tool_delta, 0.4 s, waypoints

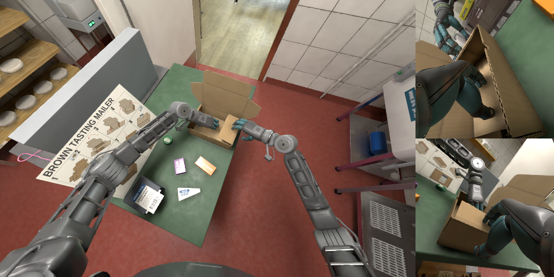R 157 628 310, -36 88 31, -68 -48 56, 60, tips 15 9 124, 21 83 126, 4 84 125, -13 85 121. L 1 689 384, 13 93 33, -96 4 27, 60, tips 13 -9 124, 21 -84 125, 4 -84 125, -13 -85 121. Base. Head 5 66. Camera 1567, 0 91 41, 100 0 0

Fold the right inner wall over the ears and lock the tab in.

R499520513518493490501t500500500i500501500m500500500r500500500 L503501505501501500499t503499500i500500500r500500500 B500500500
